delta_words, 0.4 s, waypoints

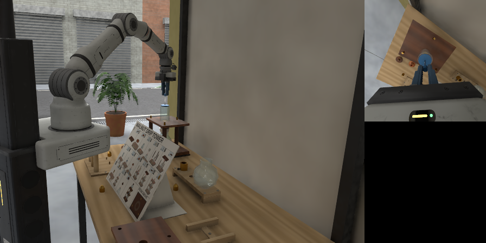R -89 223 1698, 0 100 0, 90 -1 -44, 13. Base. Camera 1293, 1 22 98, 100 -3 0

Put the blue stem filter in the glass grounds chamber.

R down 8 tipaway 0 close 4 B500500500
